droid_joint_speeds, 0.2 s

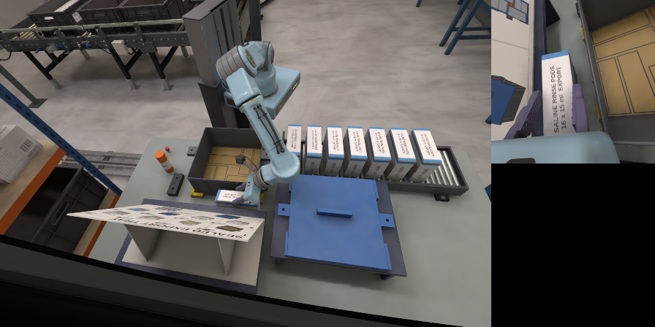R joints 73 61 34 83 -115 104 -56, 282 -566 129, -68 -42 -60, -36 91 -22, 48. Torso joints 533. Base. Camera 569 -849 813, -38 46 -80, 85 51 -12

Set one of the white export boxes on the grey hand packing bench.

[0.03, 0.00, -0.02, -0.01, 0.04, -0.02, -0.06, 0.46, 0.000, 0.000, 0.000, 0.00]
